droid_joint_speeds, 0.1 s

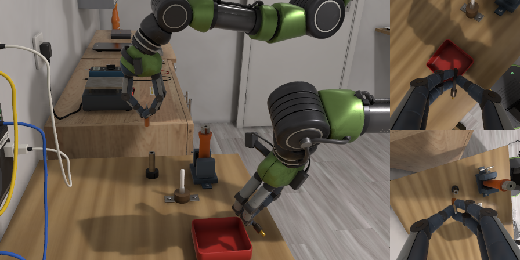R joints -20 27 71 -16 -65 -157, 656 -48 176, -7 -5 -100, -100 4 6, 0, tips 0 -8 145, 12 8 146, -12 1 144. L joints 9 -9 100 32 -104 31, 440 196 81, 39 -12 -91, -69 -70 -20, 2, tips 0 10 144, 12 -10 146, -12 -10 146. Torso joints 706. Camera 543 773 491, 0 -92 -40, -100 -1 4

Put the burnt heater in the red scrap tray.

[0.00, 0.00, 0.00, 0.00, 0.00, 0.00, 1.00, 0.000, 0.000, 0.000, 0.000, 0.000, 0.000, 0.000, 0.000, 0.000, -0.06, 0.11, -0.18, 0.00, 0.08, 0.01, 1.00, 0.000, 0.000, 0.000, 0.000, 0.000, 0.000, 0.000, 0.000, 0.000, 0.000]
